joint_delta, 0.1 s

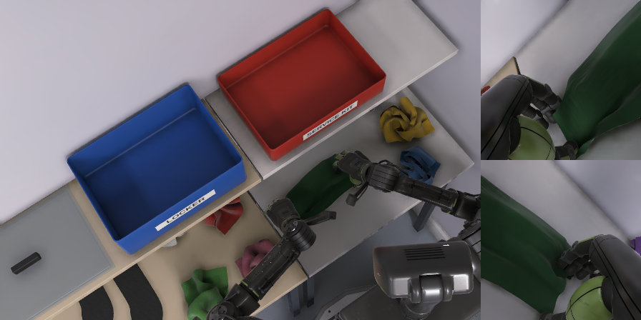R joints 12 32 -30 115 14 -73 33, 451 -178 16, 4 -1 -100, 99 13 4, 58, tips 15 13 125, 21 86 126, 4 86 126, -13 87 122, -28 89 109. L joints 48 28 -80 108 14 -78 73, 450 40 15, 4 0 -100, -99 13 -4, 33, tips 15 -26 123, 21 -76 125, 4 -73 125, -12 -70 122, -28 -72 109. Torso joints 428. Base. Camera -57 321 1932, 36 -13 -92, -55 -83 -10

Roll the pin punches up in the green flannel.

R492503500506497499502505t499494500i500500500m500498501r500500500l500501500 L495503497505495499502502t500503501i500502500m500501501r500502500l500502500 B500500500
